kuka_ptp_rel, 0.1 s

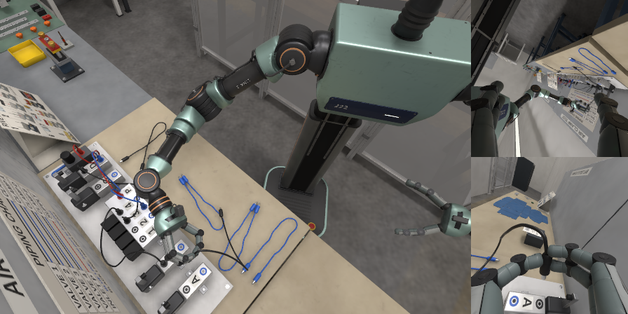R joints 8 49 78 123 -60 -22, 588 -379 1077, 63 74 -23, 73 -47 50, 5, tips 0 -16 129, 12 5 131, -12 6 133. L joints -14 51 116 -62 86 27, 302 187 1061, -23 -91 -35, 93 -10 -36, 126, tips 0 75 145, 12 -74 147, -12 -74 147. Torso joints 803. Base. Camera 673 -263 1780, -50 -10 -86, -23 97 2

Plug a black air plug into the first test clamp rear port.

R: PTP_REL {A1 -1.50, A2 -1.70, A3 1.61, A4 -3.53, A5 6.70, A6 2.71}
R: GRIP(0.0)
